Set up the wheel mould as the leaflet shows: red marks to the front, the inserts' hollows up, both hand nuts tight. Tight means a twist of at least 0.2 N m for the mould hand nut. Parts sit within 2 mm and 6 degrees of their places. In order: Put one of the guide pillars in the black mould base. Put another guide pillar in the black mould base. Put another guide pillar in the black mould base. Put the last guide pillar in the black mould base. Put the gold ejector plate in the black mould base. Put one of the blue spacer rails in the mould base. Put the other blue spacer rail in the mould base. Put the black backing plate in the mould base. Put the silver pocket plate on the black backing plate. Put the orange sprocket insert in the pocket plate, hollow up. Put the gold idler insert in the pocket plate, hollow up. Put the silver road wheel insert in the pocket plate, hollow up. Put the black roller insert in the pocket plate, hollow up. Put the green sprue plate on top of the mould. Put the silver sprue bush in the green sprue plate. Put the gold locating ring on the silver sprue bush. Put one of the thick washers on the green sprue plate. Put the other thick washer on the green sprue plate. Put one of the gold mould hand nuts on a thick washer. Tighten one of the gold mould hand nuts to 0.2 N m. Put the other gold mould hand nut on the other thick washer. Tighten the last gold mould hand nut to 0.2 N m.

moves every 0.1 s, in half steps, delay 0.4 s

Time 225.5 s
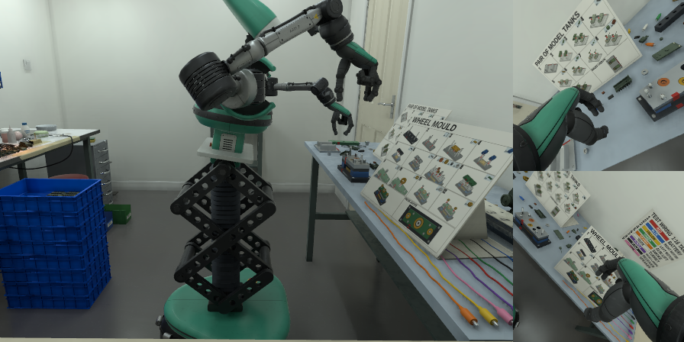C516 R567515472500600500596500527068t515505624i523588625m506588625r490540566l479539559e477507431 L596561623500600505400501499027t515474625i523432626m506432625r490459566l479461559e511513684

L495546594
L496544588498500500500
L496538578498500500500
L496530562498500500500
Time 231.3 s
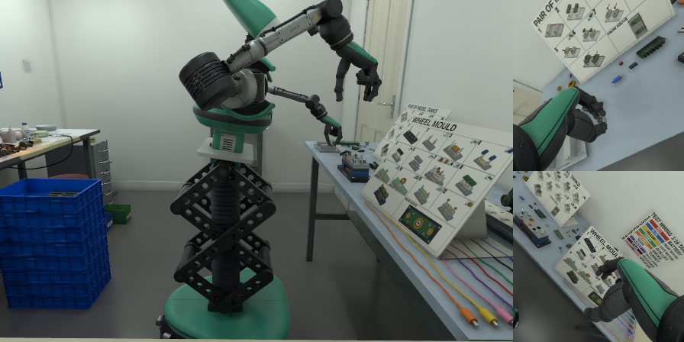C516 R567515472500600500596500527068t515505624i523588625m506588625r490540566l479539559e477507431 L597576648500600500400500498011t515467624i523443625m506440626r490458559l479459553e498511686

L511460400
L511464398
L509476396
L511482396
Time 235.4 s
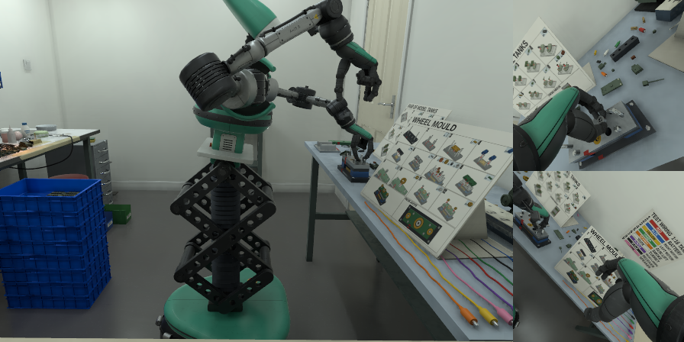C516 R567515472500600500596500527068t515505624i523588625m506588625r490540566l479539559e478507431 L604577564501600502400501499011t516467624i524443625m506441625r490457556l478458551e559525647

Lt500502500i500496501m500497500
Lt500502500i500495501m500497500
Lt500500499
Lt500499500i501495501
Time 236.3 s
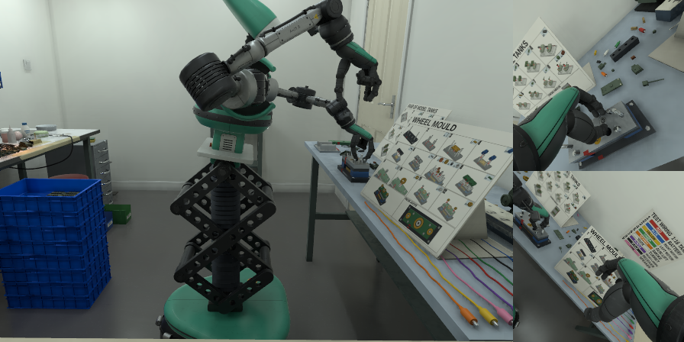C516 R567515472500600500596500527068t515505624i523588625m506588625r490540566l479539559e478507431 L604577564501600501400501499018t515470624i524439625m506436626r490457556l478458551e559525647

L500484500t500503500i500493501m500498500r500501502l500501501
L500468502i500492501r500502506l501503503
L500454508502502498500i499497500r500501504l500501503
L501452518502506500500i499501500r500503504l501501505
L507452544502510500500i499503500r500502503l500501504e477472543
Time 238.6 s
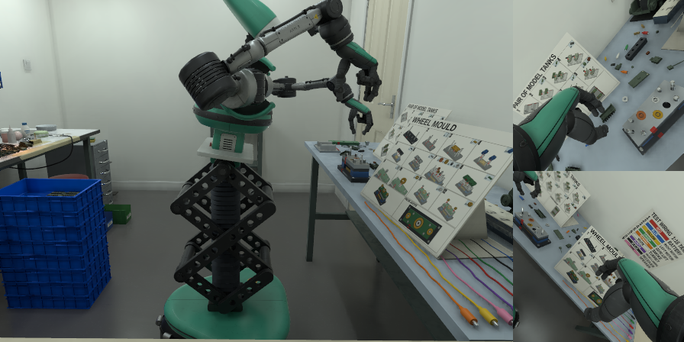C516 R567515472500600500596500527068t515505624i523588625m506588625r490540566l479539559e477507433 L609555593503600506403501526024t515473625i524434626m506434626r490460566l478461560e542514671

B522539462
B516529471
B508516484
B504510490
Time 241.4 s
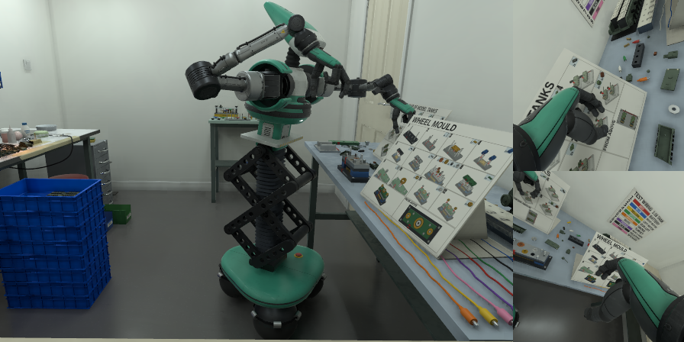C516 R559515516500600500597500475068t515505624i523588625m506588625r490540566l479539559e461507526 L656555601505600503429501570024t515473625i524434626m506434626r490460566l478461560e635514702

L521470525502508499500
L531454540502512499500
L538442550502516499500
L545432558502518499500
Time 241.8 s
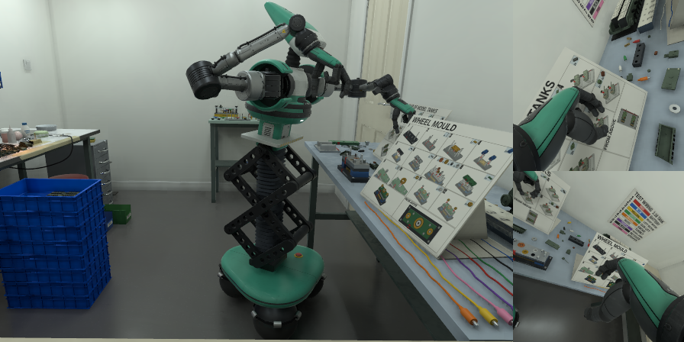C516 R559515516500600500597500475068t515505624i523588625m506588625r490540566l479539559e461507526 L657554601505600503429501571024t515473625i524434626m506434626r490460566l478461560e635514703

L547426561502520499500
L548426563501520497500
L551428564501520497500
L551434565503522496500
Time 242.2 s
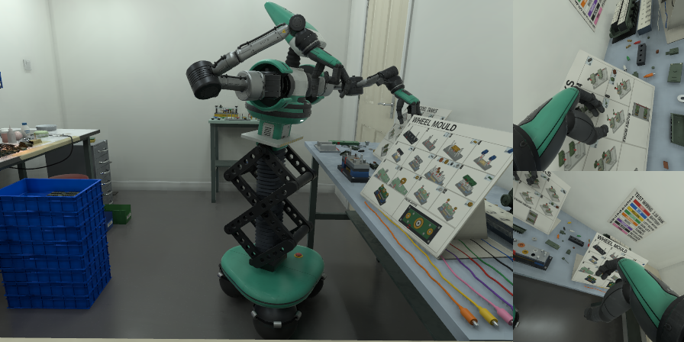C516 R559515516500600500597500475068t515505624i523588625m506588625r490540566l479539559e461507526 L665543611506600504438501578024t515473625i524434626m506434626r490460566l478461560e631511711

L553440569504524498500
L558448573504524498500e493486508
L560456577503524496500
L564470579503526496500
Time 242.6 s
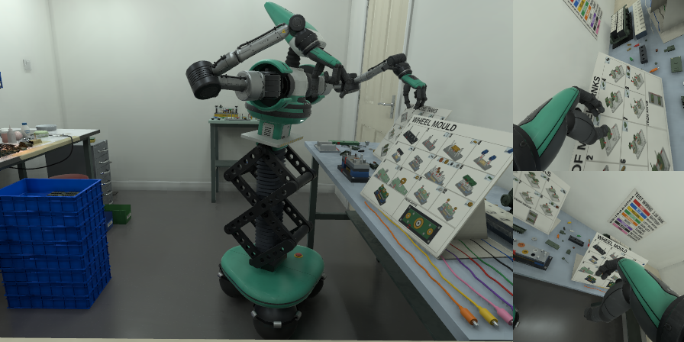C516 R559515516500600500597500475068t515505624i523588625m506588625r490540566l479539559e461507526 L676527625509599504451501587024t515473625i524434626m506434626r490460566l478461560e628508716

L565484581503528496500
L565498581502528495500
L565510583502526495500
L565524581502526495500
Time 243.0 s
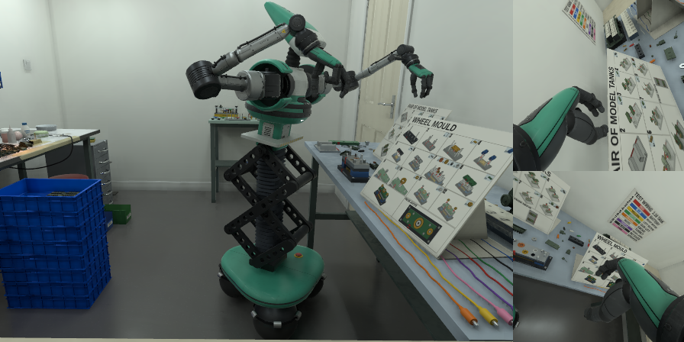C516 R559515516500600500597500475068t515505624i523588625m506588625r490540566l479539559e461506526 L690518641512599504468500595024t515473625i524434626m506434626r490460566l478461560e627506717

L560540572503524496500
L549564560503520496500e509508484
L535584543501514497500e503514496
L521596525501508497500
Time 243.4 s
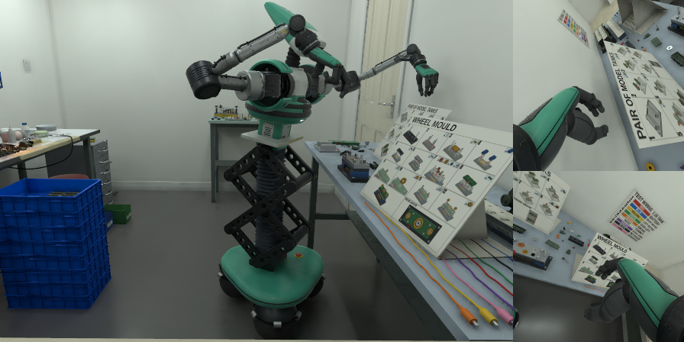C516 R559515516500600500597500475068t515505624i523588625m506588625r490540566l479539559e461507526 L704520659515599501487501599024t515473625i524434626m506434626r490460566l478461560e629506713

L508604511
L502606504
L501606502
L502606499
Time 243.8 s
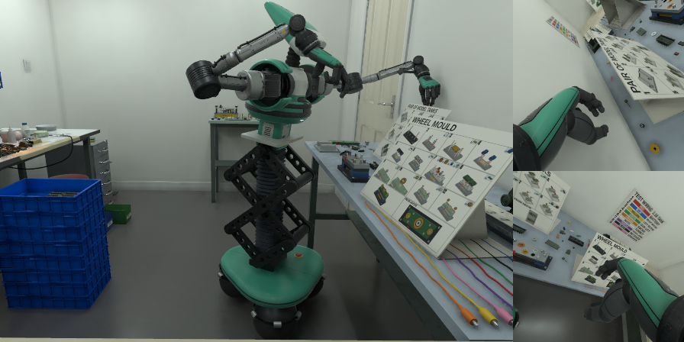C516 R559515516500600500597500475068t515505624i523588625m506588625r490540566l479539559e461506526 L713537668517599500499500600024t515473625i524434626m506434626r490460566l478461560e630510712

L500606500
L500596500e498520501
L500584500
L500562500
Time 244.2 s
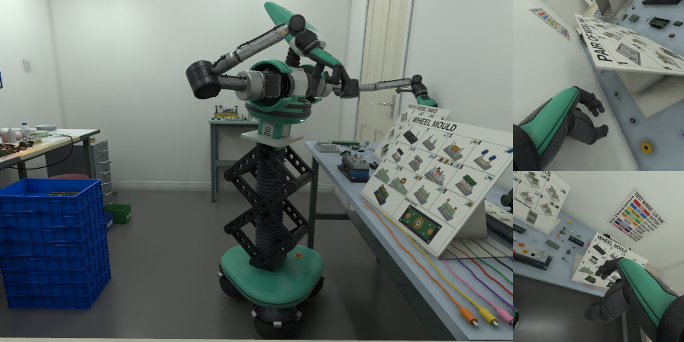C516 R559515516500600500597500475068t515505624i523588625m506588625r490540566l479539559e461506526 L713560668517599500499500600024t515473625i524434626m506434625r490460566l478461560e629517714

L500544500
L500522500
hold
hold
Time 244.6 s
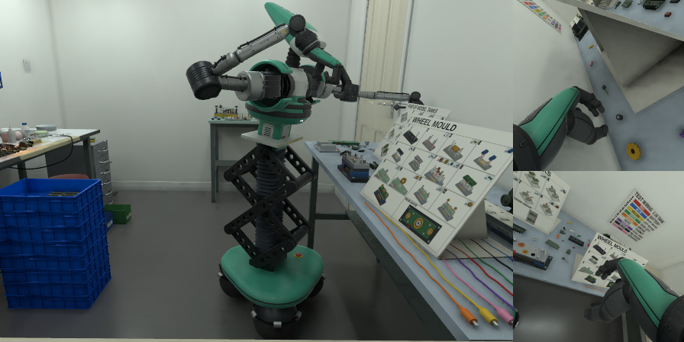C516 R559515516500600500597500475068t515505624i523588625m506588625r490540566l479539559e461507526 L713578668517599500499500600024t515473625i524434626m506434626r490460566l478461560e628522713

hold
hold
hold
hold
L496512493502500499500
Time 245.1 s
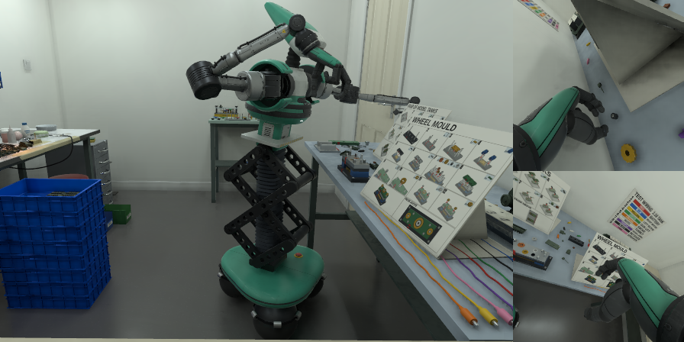C516 R559515516500600500597500475068t515505624i523588625m506588625r490540566l479539559e461507526 L713581668517599500499500600024t515473625i524434626m506434626r490460566l478461560e629523713

L492526486
L492534486
L494538489
L497534495
L497526499
L500518500
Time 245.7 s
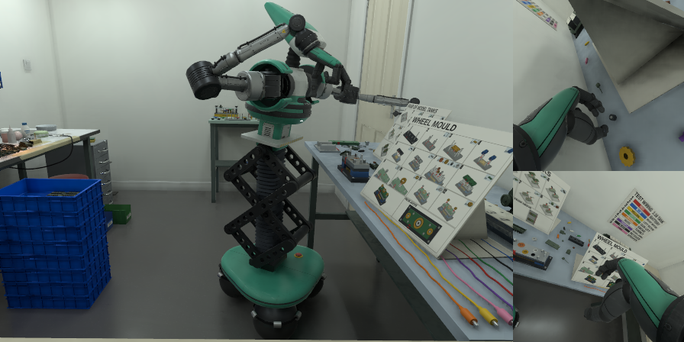C516 R559515516500600500597500475068t515505624i523588625m506588625r490540566l479539559e461507526 L712585667517598501499500600024t515473625i524434626m506434626r490460566l478461560e628524713

L499514498
L499508498
hold
Li500499500
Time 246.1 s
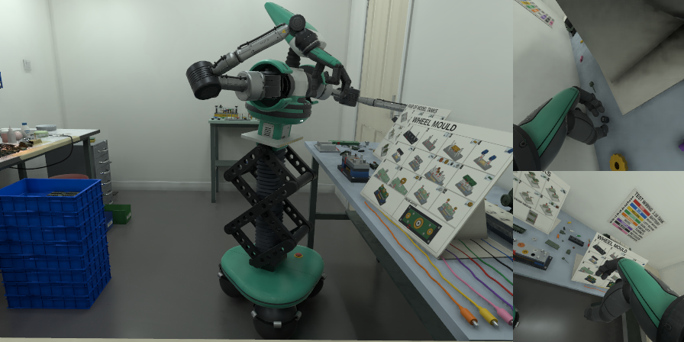C516 R559515516500600500597500475068t515505624i523588625m506588625r490540566l479539559e461507526 L711591666517598501499500600024t515473625i524434626m506434626r490460566l478461560e628526712

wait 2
L499498503i500498500
L499492503
hold
L500494500
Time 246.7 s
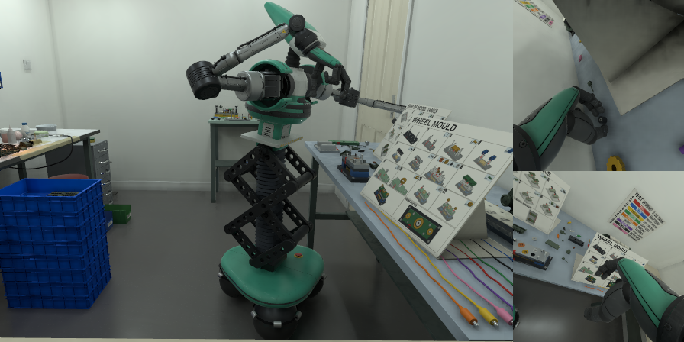C516 R559515516500600500597500475068t515505624i523588625m506588625r490540566l479539559e461507526 L711592665518598500499500600024t515473625i524435625m506434626r490460566l478461560e628527712

Li500501500
hold
Lt500497500i500502500m500503500
Lt500494500i500504500m500505500
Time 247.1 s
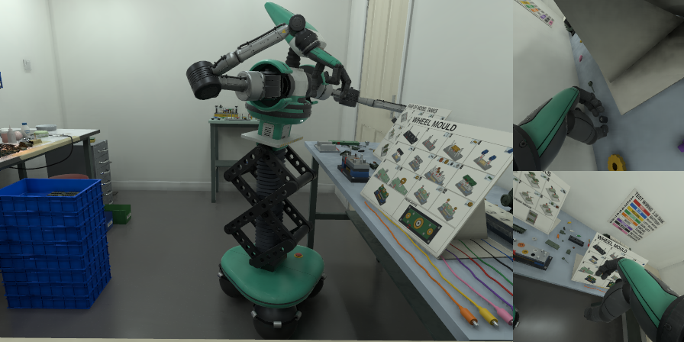C516 R559515516500600500597500475068t515505624i523588625m506588625r490540566l479539559e461507526 L711591666517598500499500600025t515473625i524433625m506434626r490460566l478461560e628526712

L500500500i500504500m500505500
Lt500495500i500504500m500506500
Lt500495500i500504500m500506500
Lt500495500i500504500m500506500
Lt499499500i500505500m500503500
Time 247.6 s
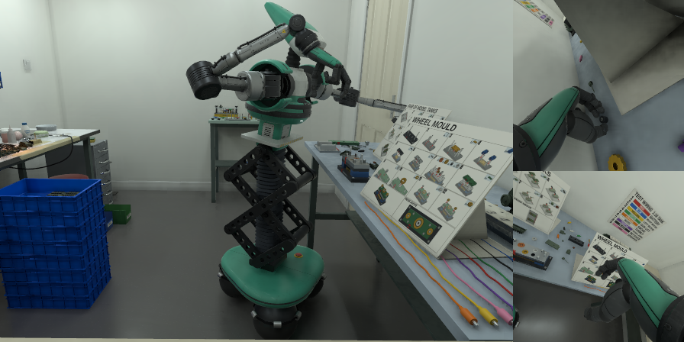C516 R559515516500600500597500475068t515505624i523588625m506588625r490540566l479539559e461507526 L711591666517598500499500600016t515468625i524437625m506438626r490460566l478461560e628526712

Lt499500499i500505500m500500499
Lt500494498i500501499m500503498
Lt501489497i499501499m500505498r500500498l501500498
Lt501490498i499500499m500504499r500500497
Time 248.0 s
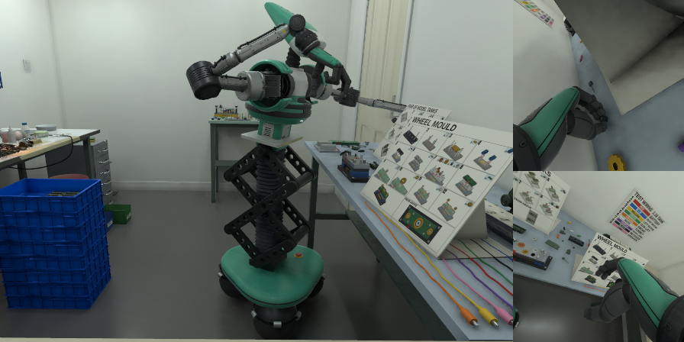C516 R559515516500600500597500475068t515505624i523588625m506588625r490540566l479539559e461507526 L711591666517598500499500600009t515466625i524441626m506443626r490460566l478461560e628526712

Lt501492498i499502499l501500497
Lt501493498i499503499r500500497
Lr500500497l500500497
hold
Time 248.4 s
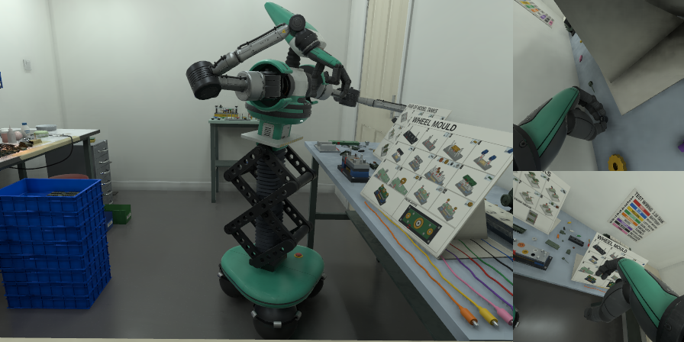C516 R559515516500600500597500475068t515505624i523588625m506588625r490540566l479539559e461507526 L711591666517598500499500600007t515464624i524441625m507443626r490460564l479461558e628526712

L500498500
L500480500r499499498l500499499
L500460500
L500440500
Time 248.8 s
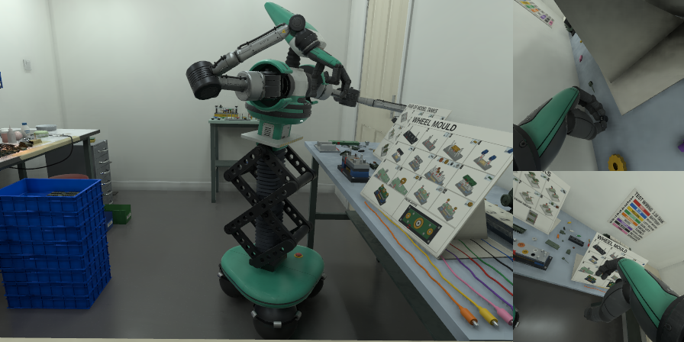C516 R559515516500600500597500475068t515505624i523588625m506588625r490540566l479539559e461507526 L711591666517598500499500600007t516464625i523440625m507443626r491460561l479461555e628526712

L498424501
L498406501
L500396500e499466507
L500392500e502462504
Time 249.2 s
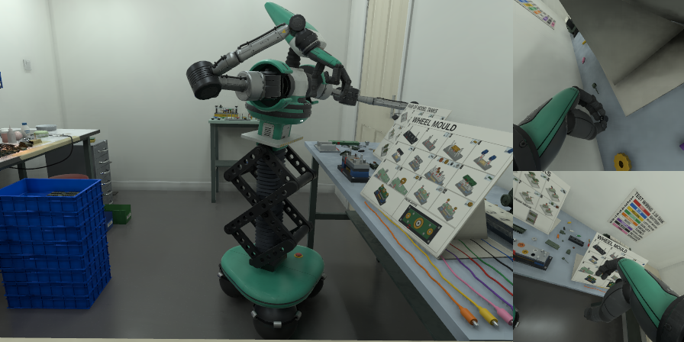C516 R559515516500600500597500475068t515505624i523588625m506588625r490540566l479539559e461507526 L711584666518598501499500600007t516464625i523440625m507443626r490459559l478460554e628524714

L499392498
L497392499
L499390498i500504499r500499499l500499499
L496392497t500493498m499504498
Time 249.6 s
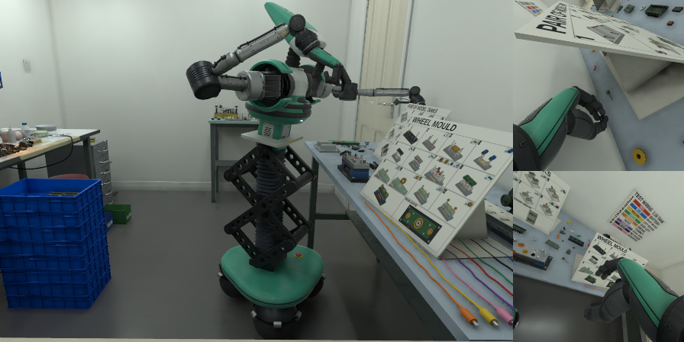C516 R559515516500600500597500475068t515505624i523588625m506588625r490540566l479539559e461507526 L711562666518598501499500600007t516464624i523440625m507444626r490459559l478460554e628517716

L493394492500504500500
L480402477500510500500m500502499
L465414457500516500500m500501500
L450436441500522500500t499504502i500500501m501499502r500502508l501502507
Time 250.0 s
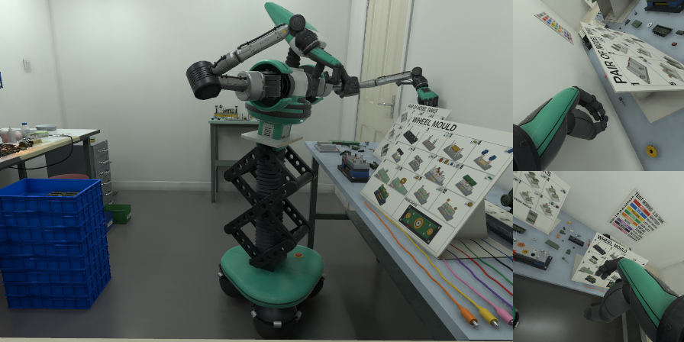C516 R559515516500600500597500475068t515505624i523588625m506588625r490540566l479539559e461507526 L711539665518598501499500600004t516462624i524441625m506445625r490458558l478459553e629511714

L440458428500528500500t499501502i500502501m500502501e506488490
L435476419501532502500t499499502i500503501e505492488
L432486416501532502500t500497500i500505500l500500501e507496487
L433498418500532500500t500496498i500502499m500502499e508504486
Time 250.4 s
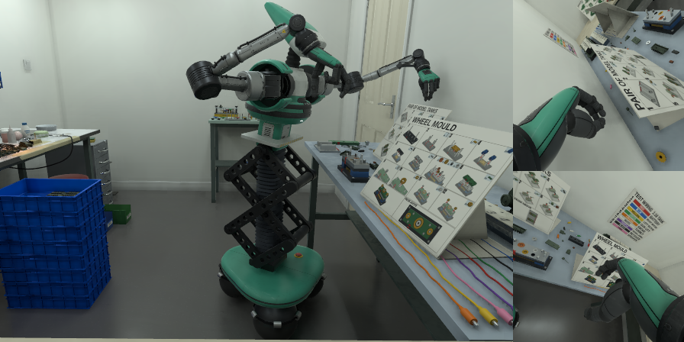C516 R559515516500600500597500475068t515505624i523588625m506588625r490540566l479539559e461507526 L704521657518598498510500599000t516458623i524444625m506447625r490459560l478460554e632506710

L457500446498520501500t501492497i499503498m500505498r500499498l500500498
L485502481t501490497i499503499r500500497l501500497
Lt500496499i500501500m500503499r500500497
Lr500500497l501499497
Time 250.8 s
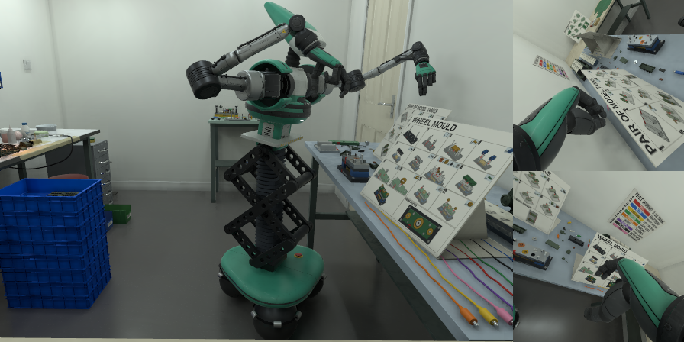C516 R559515516500600500597500475068t515505624i523588625m506588625r490540566l479539559e461507526 L689517640518598495533499594000t515458625i524448625m506448625r490460566l478461560e633506707

hold
Lr500499498l500499498
Lr500499499
hold
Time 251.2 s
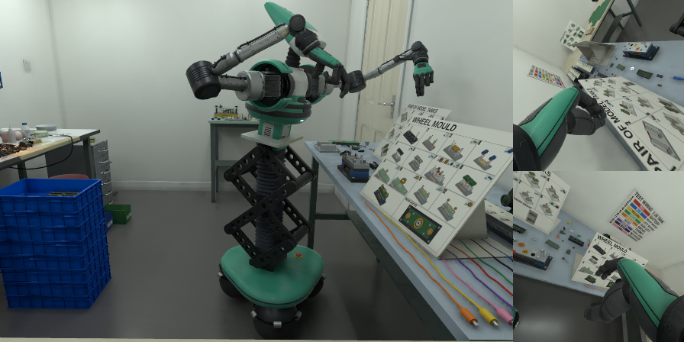C516 R559515516500600500597500475068t515505624i523588625m506588625r490540566l479539559e461507526 L687518637517598494536500593000t515457624i524447625m507449625r490460563l479461556e633506707

hold
L511494517500494500500m500502499
L525488534500488500500t500502500i500496500m500497500r500500502l500500502
L539486551500484500500t500511500i500490500m500489500r500500504l500500503
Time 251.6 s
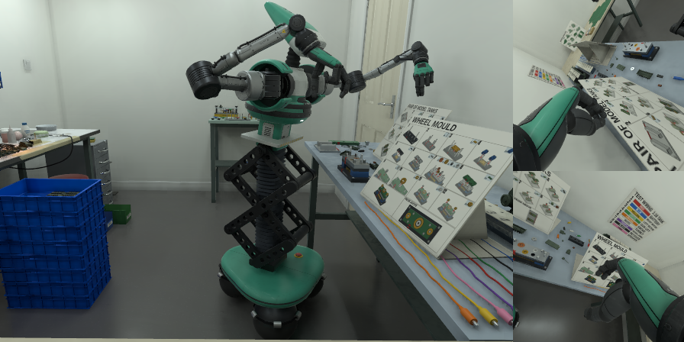C516 R559515516500600500597500475068t515505624i523588625m506588625r490540566l479539559e461507526 L687518637517598494536500593000t515457624i524447625m507449625r490459561l479460555e633506707

L550494562500480500500t500515500i501488501m500487500r500501505
L551526564500478500500i500490500m500488500r500501503
L548562558500478500500r500500502l500500501
L540586549500482500500
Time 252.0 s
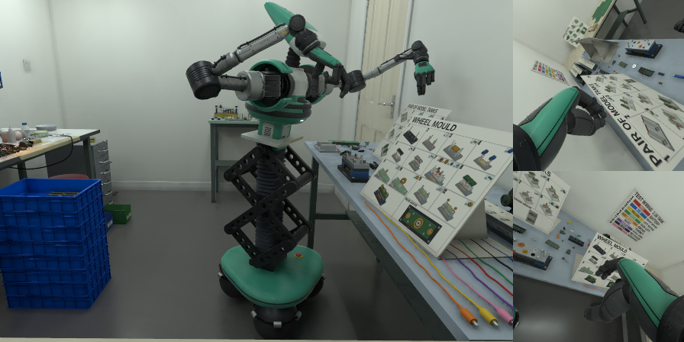C516 R559515516500600500597500475068t515505624i523588625m506588625r490540566l479539559e461507526 L692516644517598495529500596000t515460624i524444625m507446625r490459563l478460556e633505707

L533594539502486499500
L527598533502488499500l500501501e486522524
L523600531500490500500e485522519
L522602529499490498500e490526515
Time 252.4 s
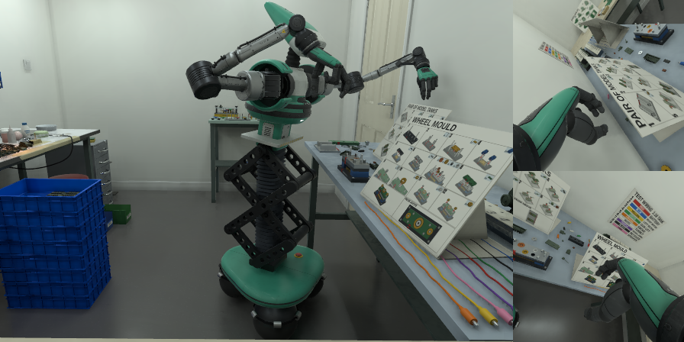C516 R559515516500600500597500475068t515505624i523588625m506588625r490540566l479539559e461507526 L703527656517599497514500599023t515472624i524434625m507434625r490460566l478460558e631509711

L522604529499490498500l501500501e492522511
L522604527500492500500
L520600523500492500500
L514594517502494499500
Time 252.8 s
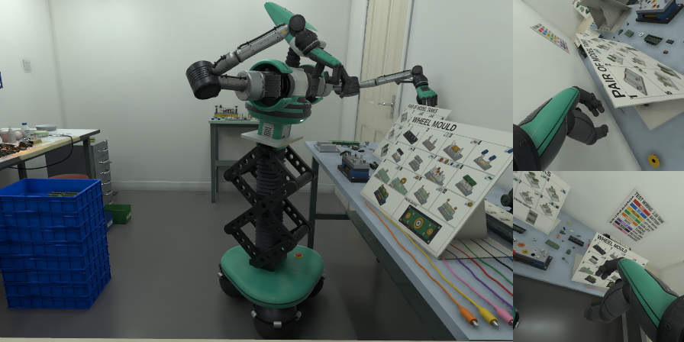C516 R559515516500600500597500475068t515505624i523588625m506588625r490540566l479539559e461506526 L708549663517599499506500600024t515473624i524434625m507434625r490460566l478461559e628514715

L509584513501496497500
L504564507
L501544502
L500522500
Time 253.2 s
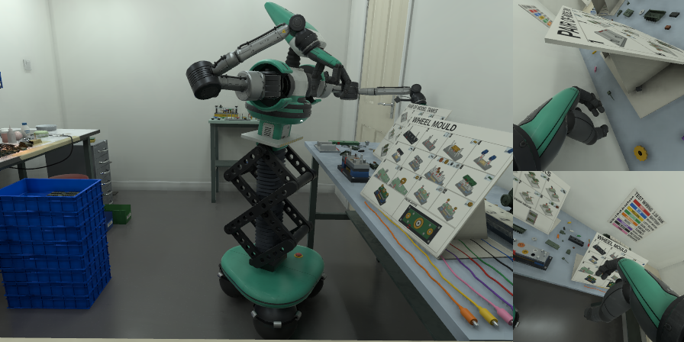C516 R559515516500600500597500475068t515505624i523588625m506588625r490540566l479539559e461507526 L712571668517599500500500600024t515473624i524434625m507434625r490460566l479461560e628520714

hold
hold
hold
hold
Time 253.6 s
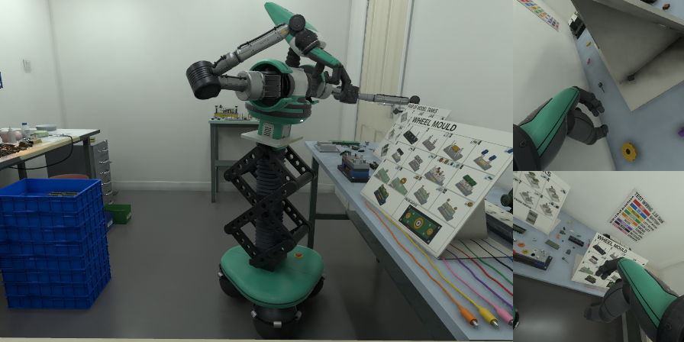C516 R559515516500600500597500475068t515505624i523588625m506588625r490540566l479539559e461507526 L713581669518598500499500600024t515473624i524434625m507434625r490460566l479461560e628523713

L500500500
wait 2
Lt500501500i500498501m500501500
Lt499509502i499488503m499508494
Lt499523502i497475502m498521476
Lt500533500i494469499m499522460
Lt501530497i495473496m500513460
Lm501502475
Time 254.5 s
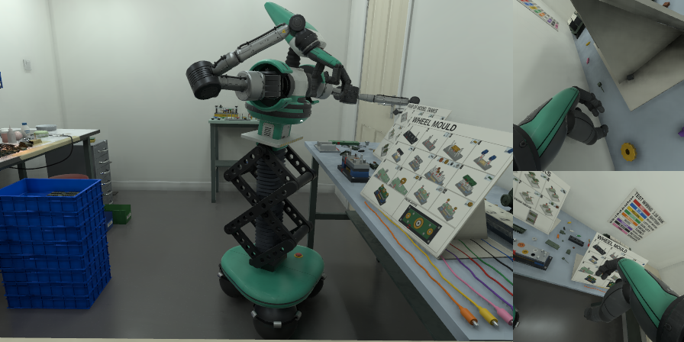C516 R559515516500600500597500475068t515505624i523588625m506588625r490540566l479539559e461507526 L713581669518598500499500600025t515473624i524433626m507434625r490460566l479461560e628523713

Li496493498m501500489
Lt500503499i497498499m501500496
hold
L498498501499496503500t500491501i500505501
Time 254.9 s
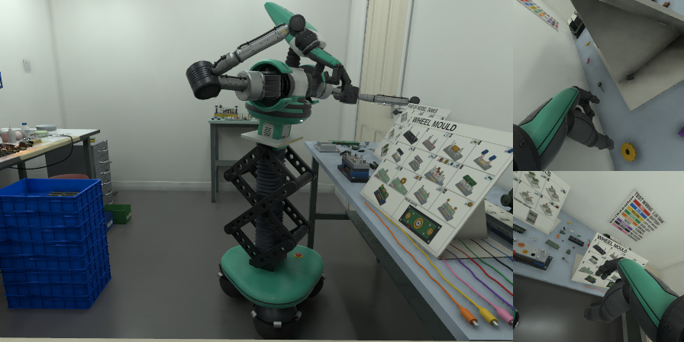C516 R559515516500600500597500475068t515505624i523588625m506588625r490540566l479539559e461507526 L713581669518598500499500600064t515507625i518398625m505457582r490460566l479461560e628523713

L496496505499490507500t500485501i500510501
L493496508498484513500t500485501i500512501
L491494512495478516500t500488500i500509500
L490494515494474519500t500488500i500510500
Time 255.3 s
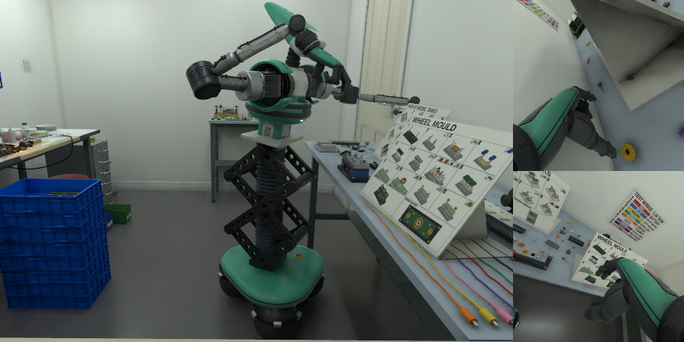C516 R559515516500600500597500475068t515505624i523588625m506588625r490540566l479539559e461507526 L713581669518598500499500600071t515512623i515395624m507457575r490460566l479461560e628523713

L488492516493472520500t500486500i500512500
L486492517493470520500t500487500i500511500
L485492519491470521500t500490500i500510500
L485492519489470522500t500492500i500512500
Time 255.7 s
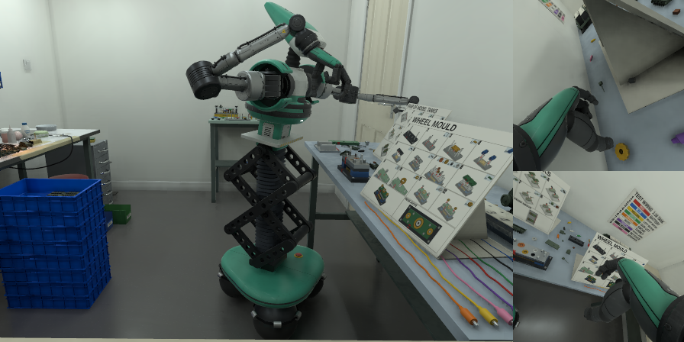C516 R559515516500600500597500475068t515505624i523588625m506588625r490540566l479539559e461507526 L711580671508600500485501599046t515494624i515409626m507457575r490460566l479461560e627522715

L485494519488472520500t500493500i500512500
L487494518487472518500t500494499i500509499m500500499r500500499l500500499
L486494517486470517500t500501500i500502500r500500499l500501500
L483496511484470518500t500499499i500503499
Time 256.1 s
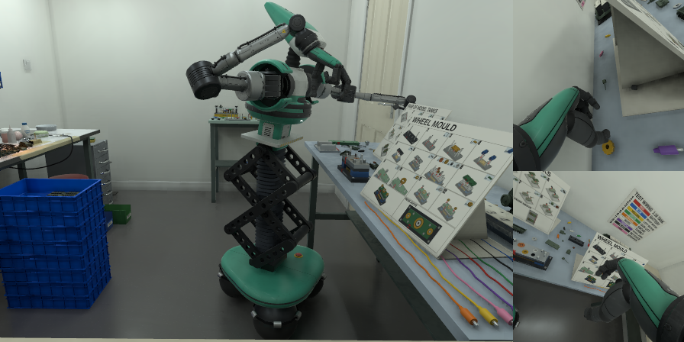C516 R559515516500600500597500475068t515505624i523588625m506588625r490540566l479539559e461507526 L708579674493600494463503593025t515479624i515423626m507457575r490460566l479461560e625521719

L482496505484470518500t501488497i502514496m500500498r500500498l500500499
L484498500484472516500t500499500i500501500m499500500r500500501l500499500
L483502493483472514500t500496499i500504499r499500500
L482504487482472512500t499505502i498492502r500500501l500500501
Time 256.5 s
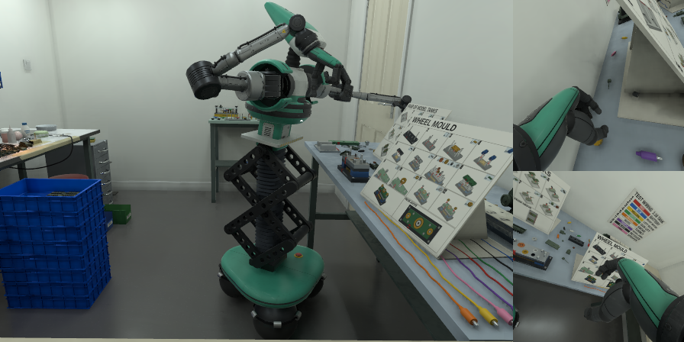C516 R559515516500600500597500475068t515505624i523588625m506588625r490540566l479539559e461507526 L704577677482597482443505582015t515475624i515432625m507457574r490460566l479461559e621520724

L481504485482470512500
L481504485479470511500i499495501
L480504484478472510500
L480504484479472507500
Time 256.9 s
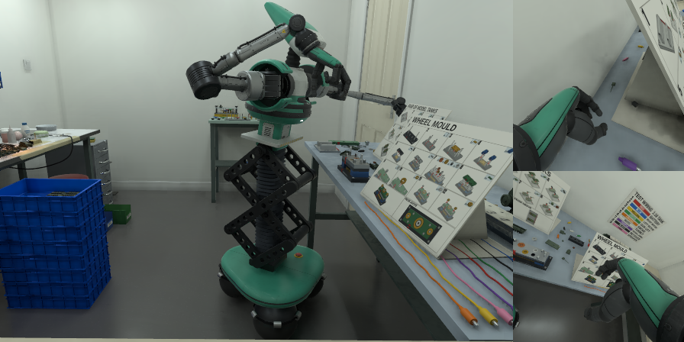C516 R559515516500600500597500475068t515505624i523588625m506588625r490540566l479539559e461507526 L700577676476591465426506567007t516470623i516438624m506457574r490460566l479460559e615518729

L480504484479472507500
L482504487482476505500
L488502491488484502500
L492502493492490502500
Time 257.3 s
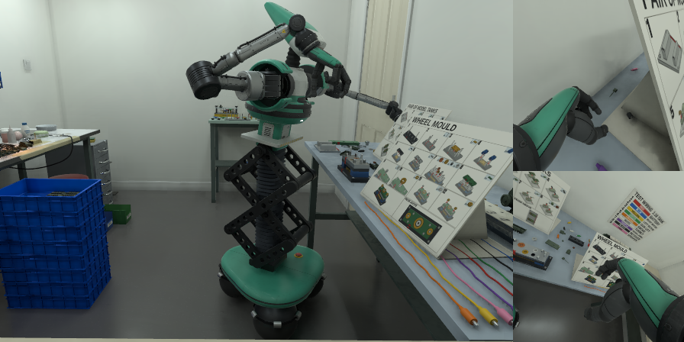C516 R559515516500600500597500475068t515505624i523588625m506588625r490540566l479539559e461507526 L696578672479582447413508548013t515473625i515433625m506457574r490460566l478461560e610514734

L494500497494492501500
L494500497494492501500
L494500497494492501500
L493500495491492500500
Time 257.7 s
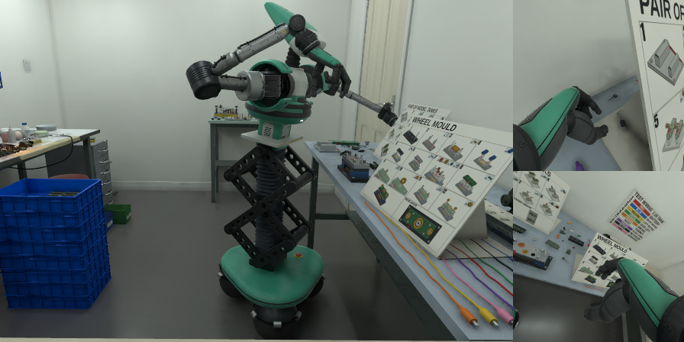C516 R559515516500600500597500475068t515505624i523588625m506588625r490540566l479539559e461507526 L693578669485575435406510533013t515473625i515433625m506457574r490460566l478461560e607511736

L493502495491492500500
L494502494
L498502496498498501500
hold
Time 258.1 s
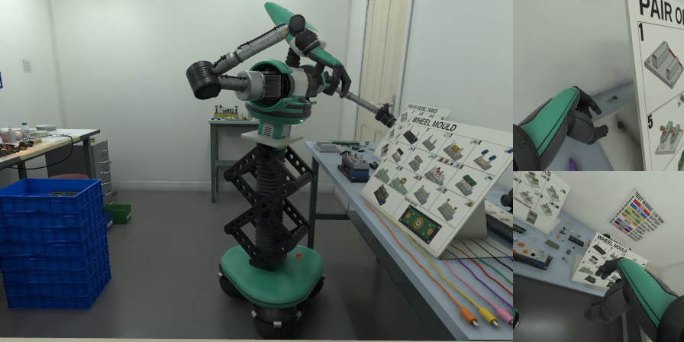C516 R559515516500600500597500475068t515505624i523588625m506588625r490540566l479539559e461507526 L691578668488572431404510526013t515473625i515433625m506457574r490460566l478461560e604512738

hold
L500498500
hold
hold
